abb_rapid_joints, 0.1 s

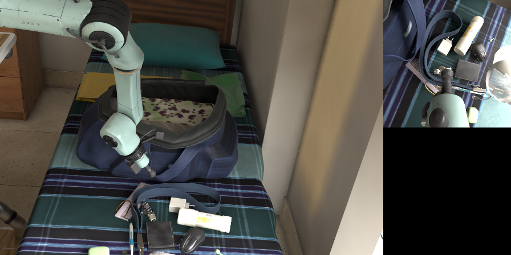R joints 6 87 25 94 23 -36 108, 796 31 160, 53 10 -84, 54 -81 24, 40. Camera 811 -1127 1089, 7 84 -54, 100 -2 8
MoveAbsJ [6.3,87.1,25.5,94.3,22.8,-35.8,107.9], vmax, fine, tool0;
g_MoveTo 40.0;

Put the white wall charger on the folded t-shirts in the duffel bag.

MoveAbsJ [4.1,91.9,25.7,86.2,24.0,-33.2,107.5], vmax, fine, tool0;
